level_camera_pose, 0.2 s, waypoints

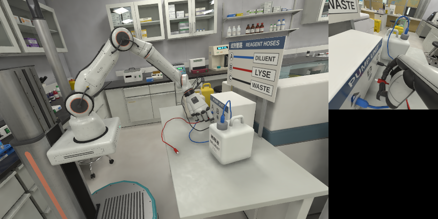R 230 433 804, 41 90 13, 11 9 -99, 0, tips 26 50 154, 29 80 157, 9 64 89, -15 61 80, -32 59 72. Base. Camera 495, -4 38 92, 99 11 0
R557608451541590513511509401000t500500500i500500500m500500500r500500500l500500500 B500500500

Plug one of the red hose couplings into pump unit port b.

R559608451541591511505510401000t503514494i501486493r501501500l501500500
